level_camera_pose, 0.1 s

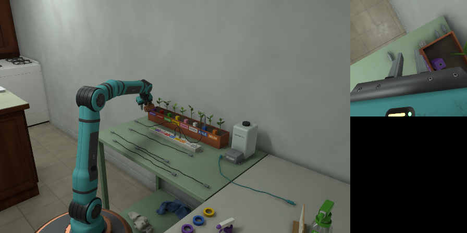R -223 703 1930, -10 85 51, 87 -17 46, 27. Base. Camera 816, 0 37 93, 100 -1 0
R444676732490585551587483546027 B500500500

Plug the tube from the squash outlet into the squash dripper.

R444677732489585551587484547027
